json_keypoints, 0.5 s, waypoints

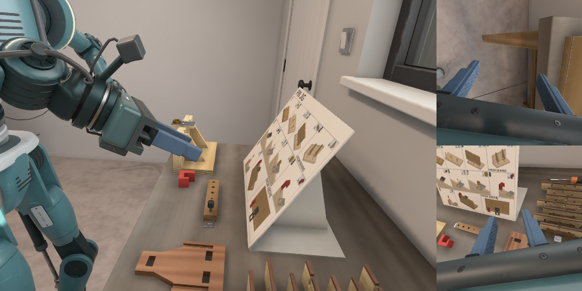R 478 -270 1084, 81 29 -51, 34 -94 1, 39. L 299 316 861, 49 9 -87, 83 -36 43, 88. Base. Camera 496 -655 1240, 7 93 -37, 100 -6 5
{"right": {"points": [381.1, -305.6, 1144.8, 468.2, -242.5, 1083.9, 488.6, -298.3, 1084.2]}, "left": {"points": [240.3, 304.6, 965.2, 343.9, 296.5, 884.4, 253.9, 335.0, 837.8]}, "base": [0.0, 0.0, 0.000]}

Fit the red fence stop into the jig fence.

{"right": {"points": [381.2, -305.6, 1145.0, 468.2, -242.4, 1084.0, 488.7, -298.1, 1084.3]}, "left": {"points": [237.7, 293.6, 966.7, 341.7, 282.7, 886.8, 253.2, 323.5, 839.4]}, "base": [-0.8, 1.5, -0.011]}
